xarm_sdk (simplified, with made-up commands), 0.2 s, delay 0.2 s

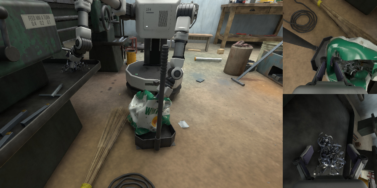R 497 -555 446, -26 -75 -61, -71 -28 65, 96. L 652 13 264, 37 -47 -80, -79 -61 0, 1. Camera 1303 -1 733, -85 -8 -52, -10 100 0
right.set_servo_cartesian([497.3, -554.6, 446.1, 133.1, -27.6, -42.4])
right.set_gripper_position(850)
left.set_servo_cartesian([651.7, 12.5, 264.1, -179.8, -37.1, -52.3])
left.set_gripper_position(6)

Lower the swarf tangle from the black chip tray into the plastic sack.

right.set_servo_cartesian([492.3, -555.6, 441.5, 132.4, -27.3, -42.1])
left.set_servo_cartesian([651.6, 12.6, 264.3, -179.8, -37.1, -52.3])
left.set_gripper_position(4)
